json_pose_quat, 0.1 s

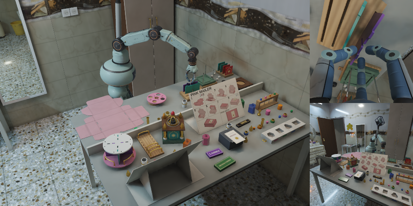R 610 -250 115, -1 0 -100, -45 90 1, 21, tips 0 -18 147, 15 9 146, -16 9 146. Base. Camera 445 -2304 1271, -6 83 -56, 100 5 -4
{"arm": {"position": [0.610, -0.250, 0.115], "rotation": [0.004, 0.229, -0.973, -0.002], "gripper": 0.021, "thumb": [0.000, -0.018, 0.147], "index": [0.015, 0.009, 0.146], "middle": [-0.016, 0.009, 0.146]}, "base": [0.000, 0.000, 0.000]}

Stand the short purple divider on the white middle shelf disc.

{"arm": {"position": [0.611, -0.249, 0.097], "rotation": [0.003, 0.228, -0.974, -0.002], "thumb": [0.000, -0.018, 0.146], "index": [0.016, 0.009, 0.146]}}
